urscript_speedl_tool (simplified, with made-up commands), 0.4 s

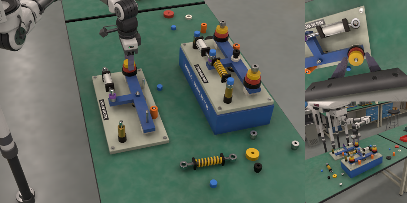R -92 935 1243, 0 100 0, -25 0 97, 54. Base. Camera 1837, 0 67 74, 100 1 0

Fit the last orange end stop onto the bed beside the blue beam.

speedl(in_tool([-0.024, 0.002, -0.014, 0.00, 0.00, -0.09]), a=5)
rq_move(129)
set_base([0.000, 0.000, 0.000])
